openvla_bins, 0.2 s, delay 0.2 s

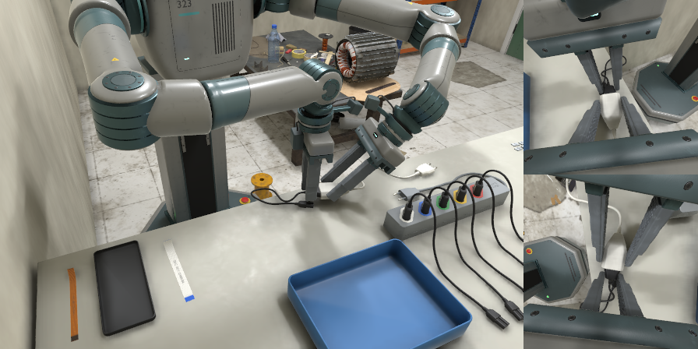R 106 35 879, 1 79 61, 15 60 -78, 26. L 155 28 882, -65 65 40, -12 -61 78, 44. Camera 596, 0 -79 -61

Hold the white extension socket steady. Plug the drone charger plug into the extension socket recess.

129 126 127 128 128 128 111 128 128 128 128 128 128 68
